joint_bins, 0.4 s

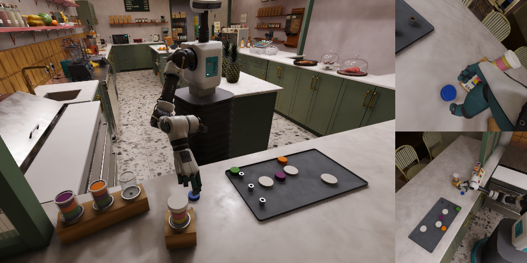R joints 20 33 94 25 -77 13, 528 -440 60, 1 0 -100, 98 -20 1, 56, tips 15 11 124, 23 82 126, 7 82 126, -10 40 65, -21 39 59. Torso joints 429. Base. Camera 995 -712 580, -73 48 -48, 56 83 -2

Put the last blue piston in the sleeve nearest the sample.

126 118 115 121 142 121 148 128 128 128 128 128 128 128 128 128 128 128 128 128 128 128 128 128 128 128
